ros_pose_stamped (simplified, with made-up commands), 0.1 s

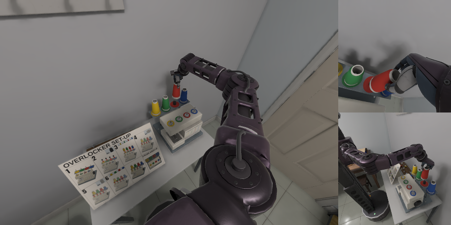R 519 -537 356, 0 1 -100, 89 -45 -1, 23, tips 13 13 104, 12 60 105, 5 38 53, -9 35 47, -18 35 43. Base. Head -45 46. Camera 109 -61 752, 49 -49 -72, -71 -71 0
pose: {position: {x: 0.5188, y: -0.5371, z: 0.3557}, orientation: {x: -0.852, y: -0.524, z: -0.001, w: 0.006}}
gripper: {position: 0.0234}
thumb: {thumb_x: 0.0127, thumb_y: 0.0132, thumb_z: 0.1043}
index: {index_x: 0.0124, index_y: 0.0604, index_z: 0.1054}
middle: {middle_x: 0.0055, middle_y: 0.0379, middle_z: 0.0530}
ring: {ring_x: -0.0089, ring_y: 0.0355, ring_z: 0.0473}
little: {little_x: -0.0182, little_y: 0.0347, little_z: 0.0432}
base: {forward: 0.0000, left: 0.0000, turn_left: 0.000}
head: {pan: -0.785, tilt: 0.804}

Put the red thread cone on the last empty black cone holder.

pose: {position: {x: 0.5293, y: -0.5392, z: 0.3466}, orientation: {x: -0.853, y: -0.521, z: 0.000, w: 0.001}}
gripper: {position: 0.0082}
thumb: {thumb_x: 0.0138, thumb_y: 0.0252, thumb_z: 0.1023}
index: {index_x: 0.0139, index_y: 0.0482, index_z: 0.1029}
ring: {ring_x: -0.0090, ring_y: 0.0357, ring_z: 0.0470}
little: {little_x: -0.0178, little_y: 0.0347, little_z: 0.0432}
base: {forward: 0.0002, left: 0.0001, turn_left: 0.000}
head: {pan: -0.782, tilt: 0.804}
